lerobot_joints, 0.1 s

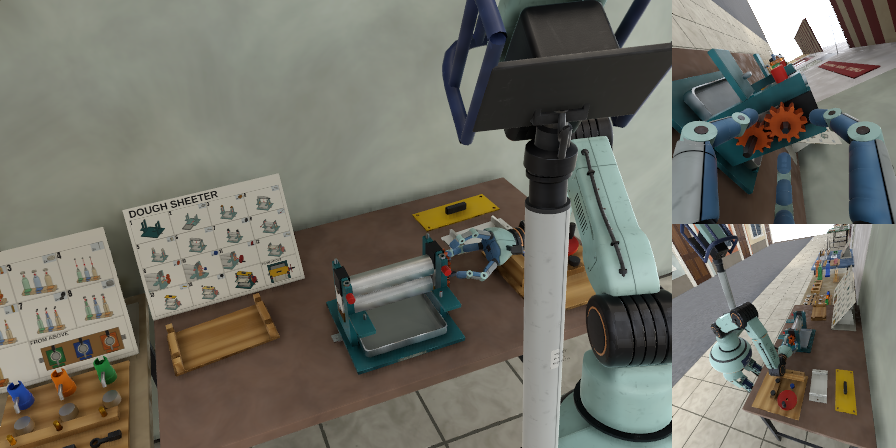R joints 21 47 108 72 97 -108, 406 82 151, 2 100 -2, 84 -1 54, 66, tips 0 -41 147, 35 21 147, -35 21 147. Torso joints 251. Base. Camera -491 597 978, 80 -21 -57, -31 -95 -10
{"j1.pos": 20.6, "j2.pos": 47.0, "j3.pos": 108.0, "j4.pos": 72.0, "j5.pos": 97.3, "j6.pos": -108.3, "grip.pos": 47, "thumb_x.pos": 0.0, "thumb_y.pos": -41.5, "thumb_z.pos": 146.9, "index_x.pos": 35.2, "index_y.pos": 20.5, "index_z.pos": 146.6, "middle_x.pos": -35.4, "middle_y.pos": 20.6, "middle_z.pos": 146.7, "t1.pos": 251.4, "forward.pos": 0.0, "left.pos": 0.0, "turn_left.pos": 0.0}

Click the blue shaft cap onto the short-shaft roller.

{"j1.pos": 23.4, "j2.pos": 47.9, "j3.pos": 105.9, "j4.pos": 69.6, "j5.pos": 98.9, "j6.pos": -107.6, "grip.pos": 46, "thumb_x.pos": 0.0, "thumb_y.pos": -42.2, "thumb_z.pos": 146.8, "index_x.pos": 34.7, "index_y.pos": 20.3, "index_z.pos": 146.6, "middle_x.pos": -35.2, "middle_y.pos": 20.6, "middle_z.pos": 146.7, "t1.pos": 251.4, "forward.pos": 0.0, "left.pos": 0.0, "turn_left.pos": 0.0}
